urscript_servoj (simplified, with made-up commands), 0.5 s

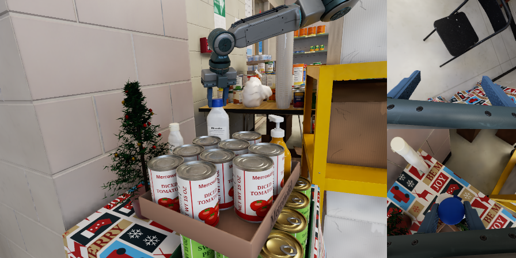R joints -8 65 75 46 -75 -89, 391 -785 318, -6 -34 -94, -99 17 0, 43. L joints 35 3 85 13 -87 -160, 757 228 452, 54 -17 -82, 21 -92 33, 110. Torso joints 939. Camera 735 -82 430, -32 -91 -25, -93 35 -8
right: servoj([-0.1406, 1.1343, 1.3164, 0.8096, -1.3146, -1.5456])
right: rq_move(156)
left: servoj([0.6087, 0.0578, 1.4917, 0.2321, -1.5203, -2.7890])
left: rq_move(0)
set_torso([0.939])

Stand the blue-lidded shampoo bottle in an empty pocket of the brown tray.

right: servoj([-0.2293, 1.3241, 1.5749, 0.9458, -1.2953, -1.6645])
right: rq_move(168)
left: servoj([0.6080, 0.0586, 1.4930, 0.2333, -1.5206, -2.7888])
